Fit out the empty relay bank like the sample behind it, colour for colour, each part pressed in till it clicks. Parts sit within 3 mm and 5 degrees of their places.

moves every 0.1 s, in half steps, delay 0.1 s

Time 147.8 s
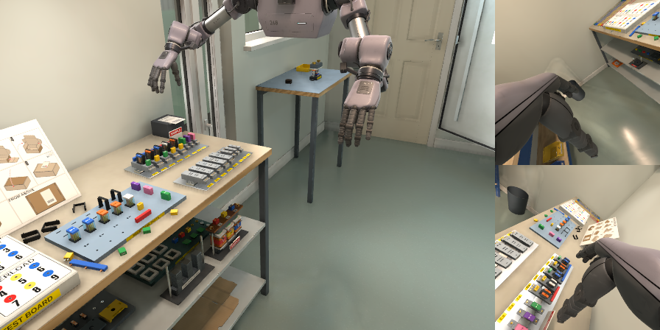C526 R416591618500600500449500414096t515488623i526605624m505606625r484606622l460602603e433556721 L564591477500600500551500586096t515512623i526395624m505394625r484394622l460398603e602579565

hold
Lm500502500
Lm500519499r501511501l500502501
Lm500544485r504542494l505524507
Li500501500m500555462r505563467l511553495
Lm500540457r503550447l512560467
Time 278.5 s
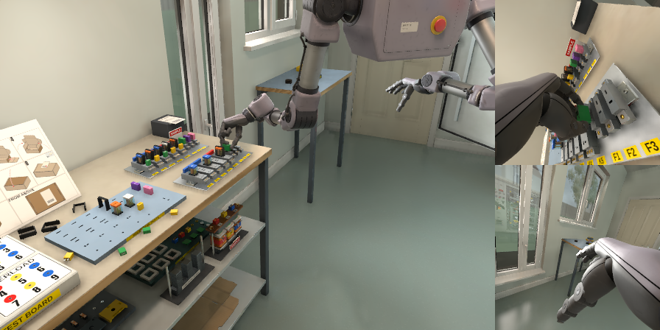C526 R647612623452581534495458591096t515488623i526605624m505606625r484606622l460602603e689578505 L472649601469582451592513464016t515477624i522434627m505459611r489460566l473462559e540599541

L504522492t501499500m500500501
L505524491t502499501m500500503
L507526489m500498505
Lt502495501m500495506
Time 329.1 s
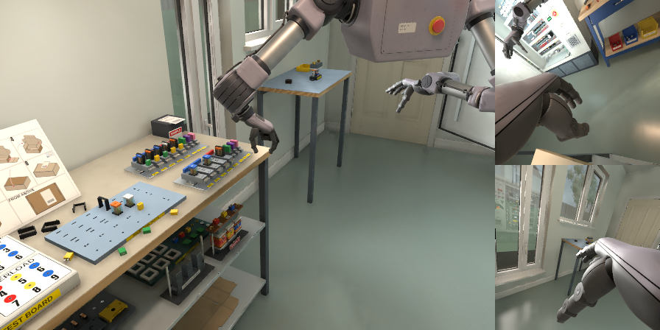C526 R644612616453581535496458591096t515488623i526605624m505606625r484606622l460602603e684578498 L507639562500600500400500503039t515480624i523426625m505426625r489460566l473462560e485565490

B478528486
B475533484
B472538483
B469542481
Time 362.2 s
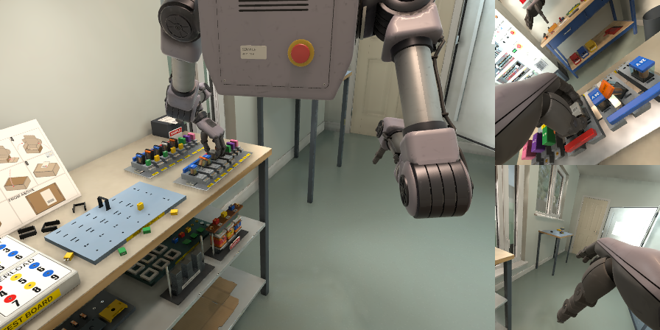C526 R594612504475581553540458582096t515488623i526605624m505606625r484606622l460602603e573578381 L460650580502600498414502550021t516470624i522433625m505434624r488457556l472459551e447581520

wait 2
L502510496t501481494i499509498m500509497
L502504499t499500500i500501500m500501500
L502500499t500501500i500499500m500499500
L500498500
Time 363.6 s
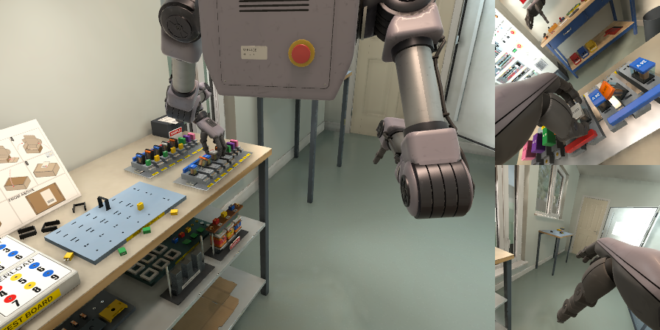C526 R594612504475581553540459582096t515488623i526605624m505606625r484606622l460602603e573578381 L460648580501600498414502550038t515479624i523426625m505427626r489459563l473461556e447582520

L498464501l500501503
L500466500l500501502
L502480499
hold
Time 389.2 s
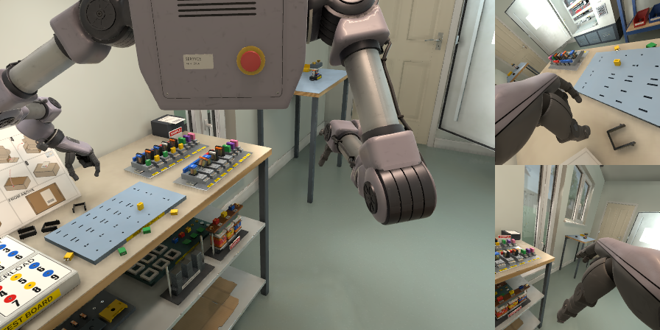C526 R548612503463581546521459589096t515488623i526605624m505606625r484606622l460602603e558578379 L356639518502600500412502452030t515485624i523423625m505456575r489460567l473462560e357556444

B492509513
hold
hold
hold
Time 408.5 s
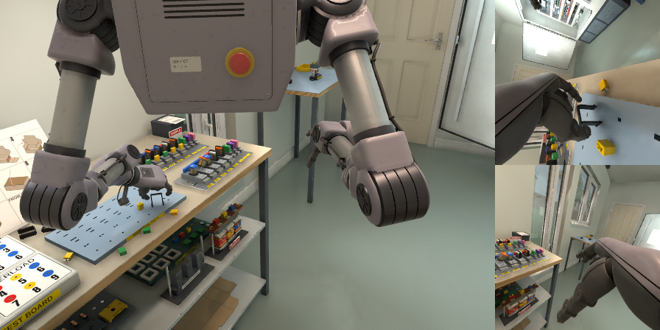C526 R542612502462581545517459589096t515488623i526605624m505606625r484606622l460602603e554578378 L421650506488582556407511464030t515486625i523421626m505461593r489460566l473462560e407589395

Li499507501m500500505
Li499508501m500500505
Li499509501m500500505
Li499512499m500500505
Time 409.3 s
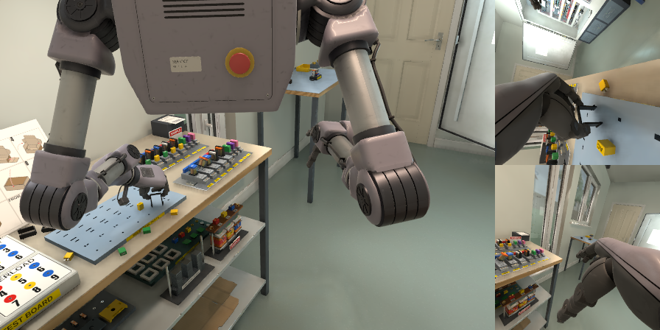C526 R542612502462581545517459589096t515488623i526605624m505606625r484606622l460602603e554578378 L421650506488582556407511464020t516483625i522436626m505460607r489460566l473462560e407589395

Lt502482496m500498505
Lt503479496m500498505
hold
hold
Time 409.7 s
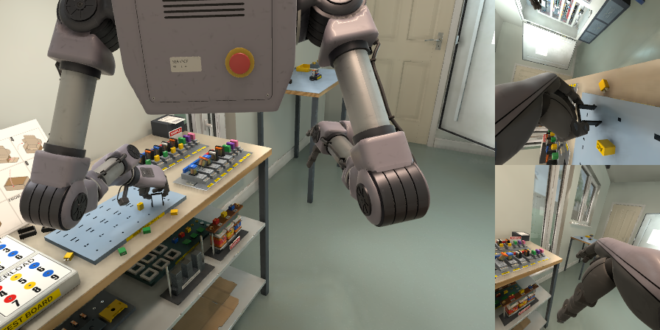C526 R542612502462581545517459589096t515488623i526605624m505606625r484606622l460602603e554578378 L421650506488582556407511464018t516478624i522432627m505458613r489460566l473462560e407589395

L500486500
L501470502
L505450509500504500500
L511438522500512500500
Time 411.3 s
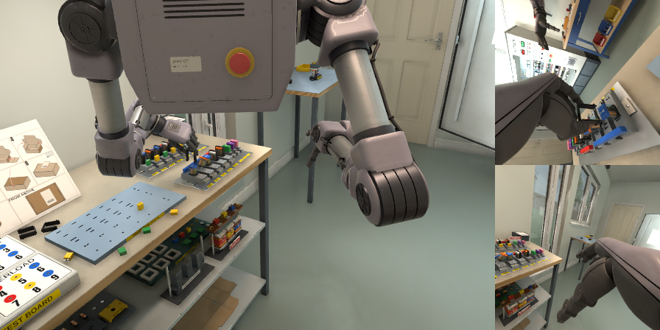C526 R542612502462581545517459589096t515488623i526605624m505606625r484606622l460602603e554578378 L443634550529582550408511537017t516477624i522431628m505458613r489460566l473462560e415596459

hold
hold
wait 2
L500504500496500498500
L502506499493502498500
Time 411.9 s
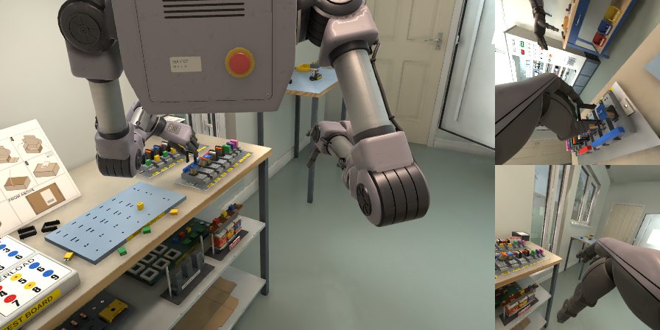C526 R542612502462581545517459589096t515488623i526605624m505606625r484606622l460602603e554578378 L443634550529582550407511536017t516477624i522431628m505458613r489460566l473462560e415596459

L502506499
L503504500497502500500
L502506499
L500508500
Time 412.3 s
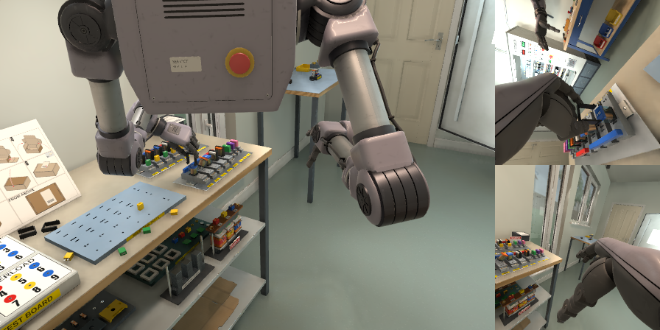C526 R542612502462581545517459589096t515488623i526605624m505606625r484606622l460602603e554578378 L444635550530583546408513537017t516477624i522431628m505458613r489460566l473462560e416596460

L500516500
L500522500
L500526500
L499528498
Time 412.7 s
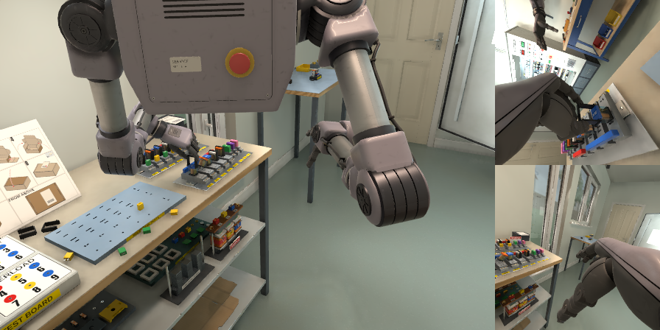C526 R542612502462581545517459589096t515488623i526605624m505606625r484606622l460602603e554578378 L444638550530583546408513537017t516477624i522431628m505458613r489460566l473462560e416596460

L500524500
L500520500
L500514500
L500510500
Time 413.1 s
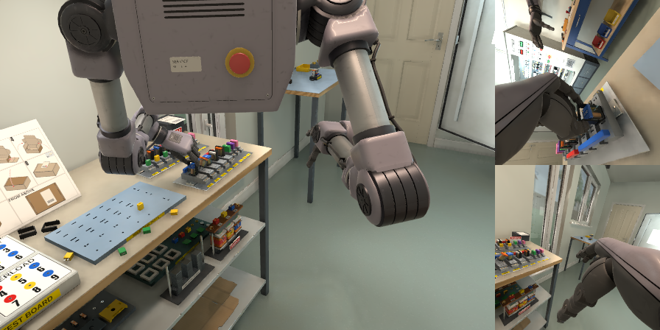C526 R542612502462581545517458589096t515488623i526605624m505606625r484606622l460602603e554578378 L444644550530583546408513537017t516477624i522431628m505458613r489460566l473462560e416596461

L500508500
L500506500
L500504500
L500504500
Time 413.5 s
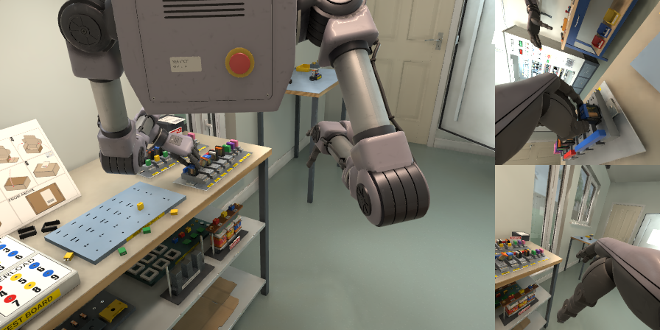C526 R542612502462581545517459589096t515488623i526605624m505606625r484606622l460602603e554578378 L444645550530583546408513537017t516477624i522431628m505458613r489460566l473462560e417596461

hold
hold
hold
L499506498
L500512497
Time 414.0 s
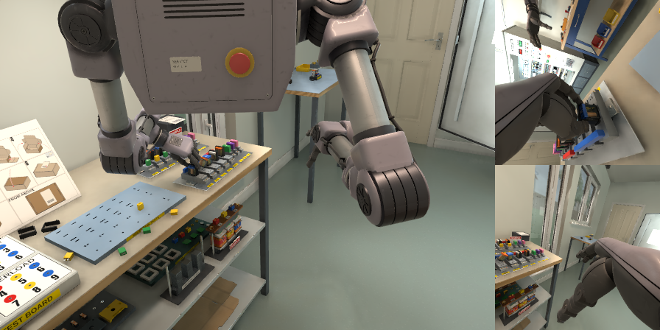C526 R542612502462581545517459589096t515488623i526605624m505606625r484606622l460602603e554578378 L444646550530583546408513537017t516477624i522431628m505458613r489460566l473462560e417596461

L499514496
L499516496499500498500
L500518494
L499522493t500502501m500499501
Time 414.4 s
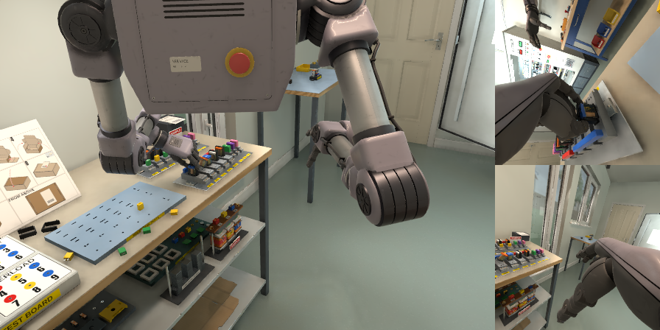C526 R542612502462581545517458589096t515488623i526605624m505606625r484606622l460602603e554578378 L444647550531583547408513537017t516476624i522431628m505457613r489460566l473462560e416595461

L501526492t500504501m500499502
L499528490m500499504
L495530488t500501501m500498504
L493532488t500497501
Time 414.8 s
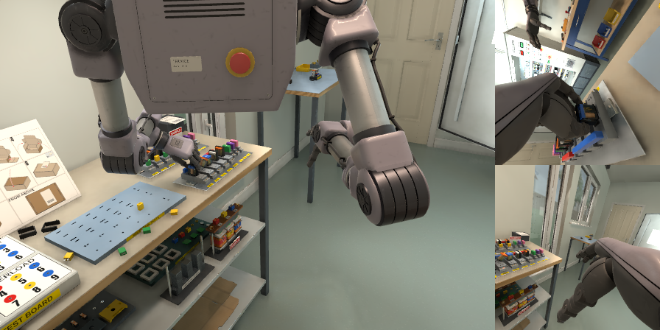C526 R542612502462581545517458589096t515488623i526605624m505606625r484606622l460602603e554578378 L445647550532582547408514538019t515482625i522435627m505461610r489460566l473462560e417596461

Lt501494501
hold
hold
Lt501493497m500498504
L488532486t501492495
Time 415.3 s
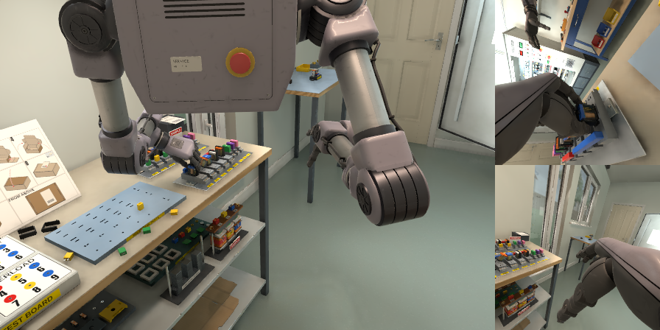C526 R542612503462581545517458589096t515488623i526605624m505606625r484606622l460602603e554578378 L445648550531582548408513538019t515482626i522435627m505461608r489460566l473462560e417596461

L487538485t502492495
L485542482t502489495
L482540479t502485497
L482540479t503482499m500499504
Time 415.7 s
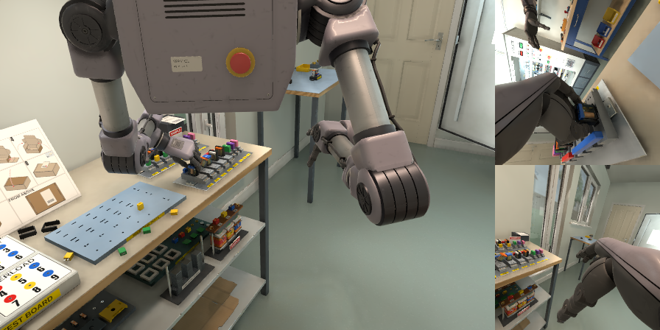C526 R543612503462581545517458589096t515488623i526605624m505606625r484606622l460602603e554578378 L445648551532582548408513538018t516482622i522436627m505461605r489460566l473462560e417596461

hold
hold
L487524485t501496501
L490510488t501495500
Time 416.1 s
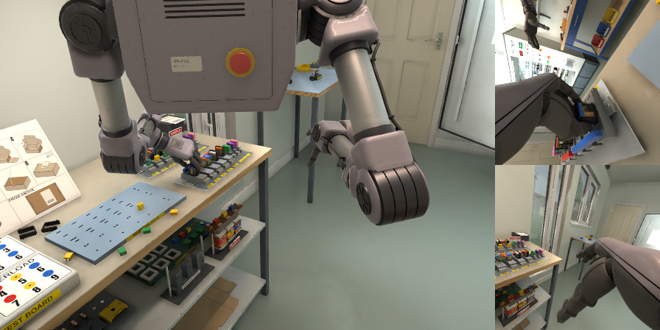C526 R543612503462581545517458589096t515488623i526605624m505606625r484606622l460602603e554578378 L445648551531582548408513538018t516479624i522433627m505459606r489460566l473462560e417596461

L492502494t501494500
L493496498t502493500m500500501
L496494501t502492500m500499501
L496490501
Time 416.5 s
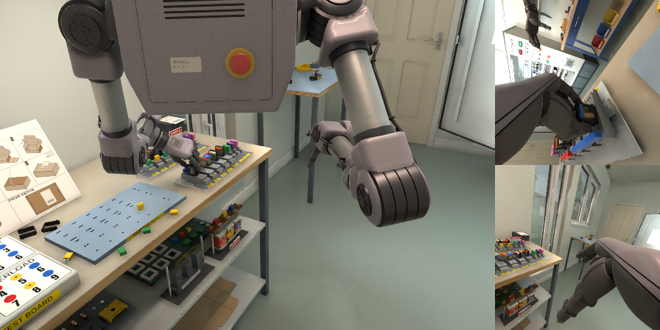C526 R542612502462581545517458589096t515488623i526605624m505606625r484606622l460602603e554579378 L444647550531583546408513537018t515480626i522434627m505460608r489460566l473462560e417596461

L496486501
L496486501
L498490501
hold
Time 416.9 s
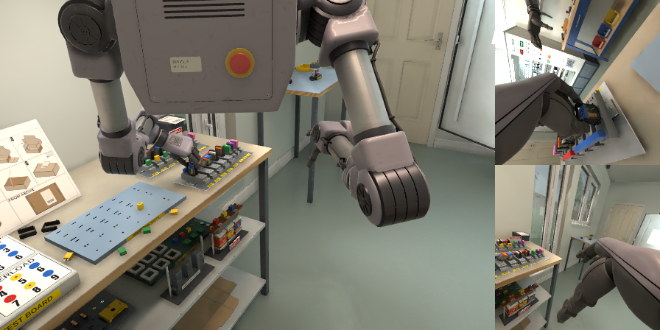C526 R542612502462581545517459589096t515488623i526605624m505606625r484606622l460602603e554578378 L444645550531583546408513537018t516480626i522434627m505460608r489460566l473462560e416596461

hold
hold
L498486501
L498470501
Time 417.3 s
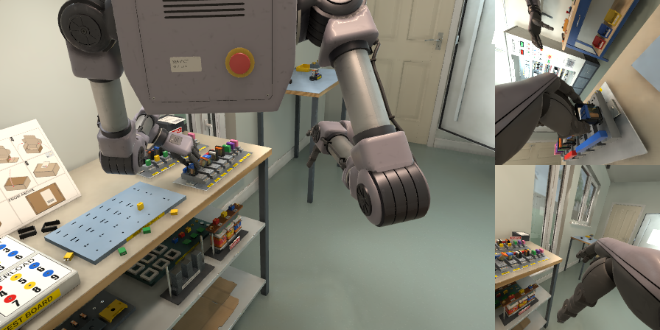C526 R542612502462581545517459589096t515488623i526605624m505606625r484606622l460602603e554578378 L444644550531583546408513537019t516480626i522434627m505460608r489460566l473462560e416596461

L498460501
L496458498
L480458488
L455462475500502500500
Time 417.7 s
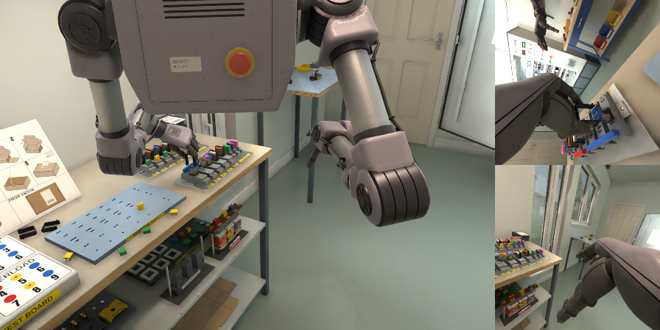C526 R542612502462581545517458589096t515488623i526605624m505606625r484606622l460602603e554578378 L442635549531583546408513537019t516481626i522434627m505460608r489460566l473462560e414596459

L423472455
L399484441500502500500
L387494433500502500500
L387500433500504500500
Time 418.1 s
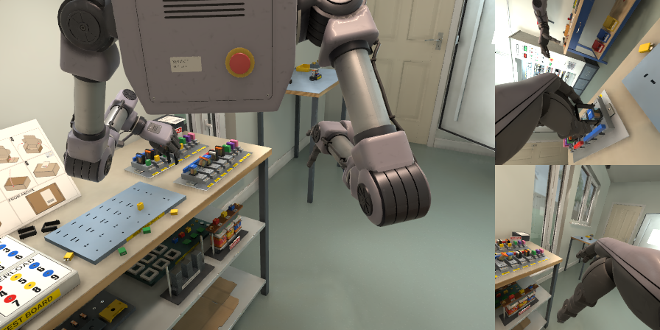C526 R542612502462581545517459589096t515488623i526605624m505606625r484606622l460602603e555578378 L423631538531583546408513538019t516481626i522434627m505460608r489460566l473462560e392592448

L388508435
L388516435502504499500
L388526435
L393534438500502500500
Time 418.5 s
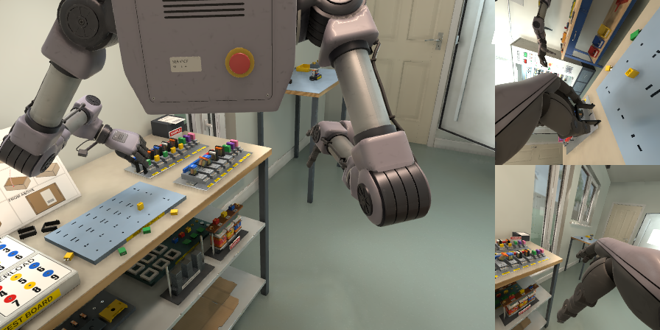C526 R542612502462581545517459589096t515488623i526605624m505606625r484606622l460602603e555578378 L403633526532583546409513540019t516481626i522434627m505460608r489460566l473462560e373582439

L404552445
L424562456500502500500
L457558473
L484544490
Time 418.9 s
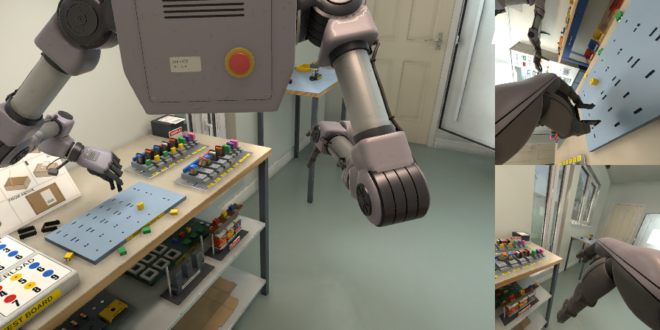C526 R542612502462581545517459589096t515488623i526605624m505606625r484606622l460602603e554578378 L384645515533583546410513541019t516481626i522434627m505460608r489460566l473462560e364574435

L499526498
L500512500498500501500
hold
hold
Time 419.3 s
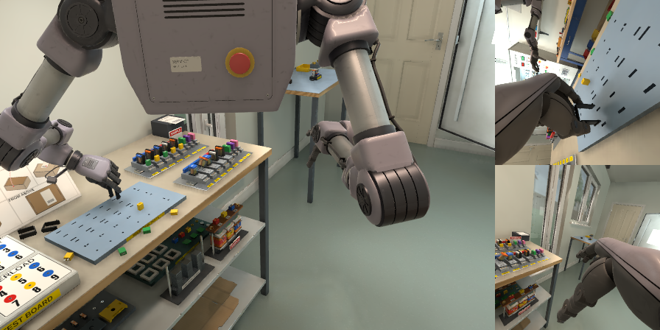C526 R542612502462581545517459589096t515488623i526605624m505606625r484606622l460602603e554578378 L384648515533583545410513541019t516481626i522434627m505460608r489460566l473462560e366576436

hold
L504508502501498504500
L507514502502498509500
L508514501502498509500
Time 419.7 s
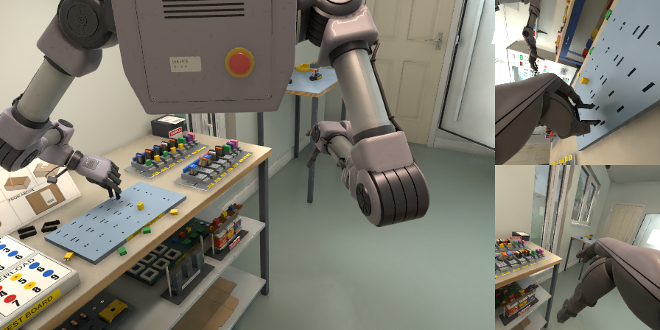C526 R542612502462581545517458589096t515488623i526605624m505606625r484606622l460602603e554578378 L384649515530583546409511541019t516481626i522434627m505460608r489460566l473462560e366577436

L504508502
L500508500500498503500
L500508500
L502510499
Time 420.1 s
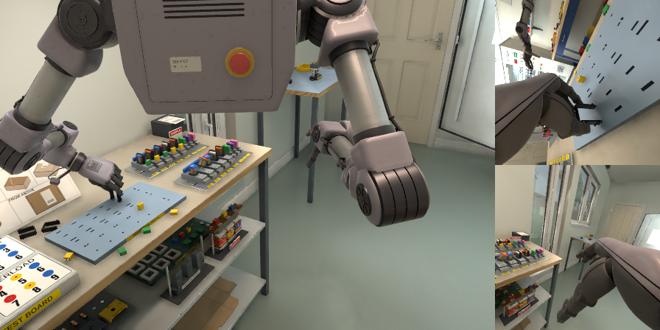C526 R542612502462581545517459589096t515488623i526605624m505606625r484606622l460602603e554578378 L385652515527584547409507540019t516481626i522434627m505460608r489460566l473462560e368578435

L500508500
Lt501496498
Lt501495496
Lt501494496
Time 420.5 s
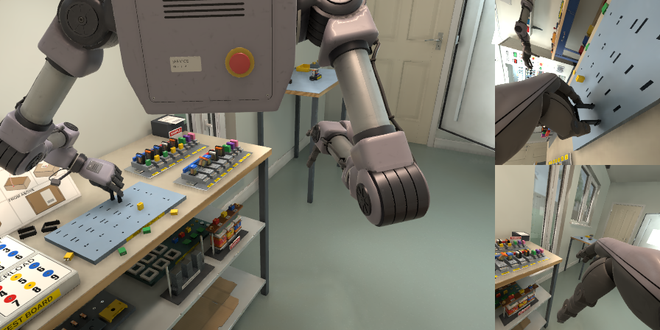C526 R542612502462581545517458589096t515488623i526605624m505606625r484606622l460602603e554578378 L385652515527584547409507540019t516482625i522436627m505461607r489460566l473462560e369579435

Lt501490497
Lt501491498i500507498
Lt500497500i500502499m500499501
Lt500501501i500499500m500501500
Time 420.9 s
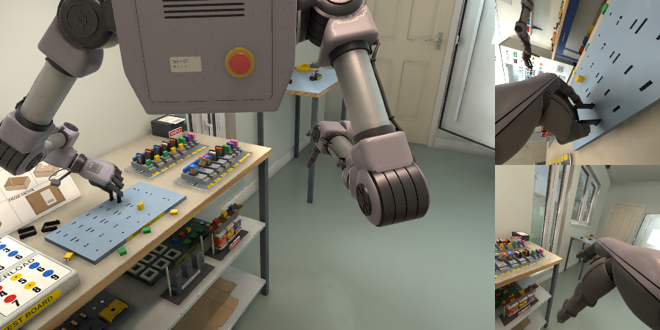C526 R542612502462581545517458589096t515488623i526605624m505606625r484606622l460602603e554578378 L385652515527584547409507540019t516482623i522435627m505461607r489460566l473462560e369579435

Lm500501500
Lt500501500m500500501
Lt500501500i500499500m500499500
Lt499502500i500496499m500501489
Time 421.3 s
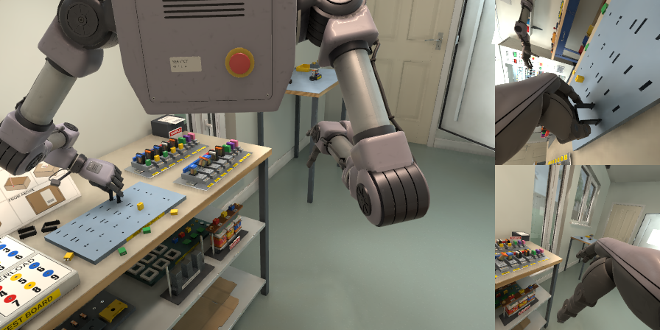C526 R542612502462581545517458589096t515488623i526605624m505606625r484606622l460602603e554578378 L385652515527584547409507540021t516484624i522434627m505462606r489460566l473462560e369579435

Lt499504500i501490498m500498476
Lt499505500i501490499m500497476
Lt500503500
Lt500500501i500498500m500497493
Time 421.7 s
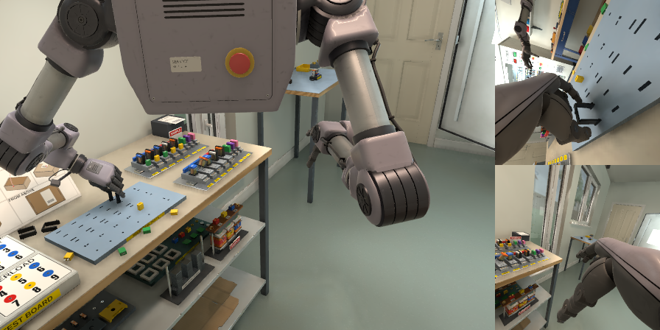C526 R542612502462581545517459589096t515488623i526605624m505606625r484606622l460602603e554578378 L385653515527584546409507540031t515488624i523424625m505460581r489460566l473462560e369579435

Lt500498500m500498495
L500498500t500497500
L500486500t500497500m500499498
L500474500t500497500
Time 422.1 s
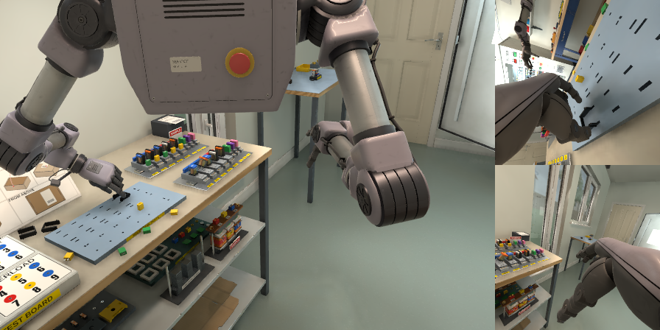C526 R542612502462581545517459589096t515488623i526605624m505606625r484606622l460602603e554578378 L385652515527584547409507540031t515486624i523424625m505457575r489460566l473462560e368578435

L500466500
L500468500
L500478500
hold
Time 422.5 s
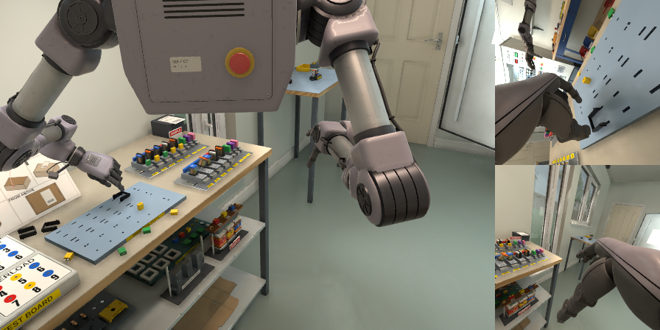C526 R542612502462581545517459589096t515488623i526605624m505606625r484606622l460602603e554578378 L385646515527584547408507540029t516484624i523424625m505457575r489460566l473462560e365575433

hold
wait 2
Lt499502501i500496502m500500504
Lt499511501i501486502m500495522
Lt500521500i502478500m500476541
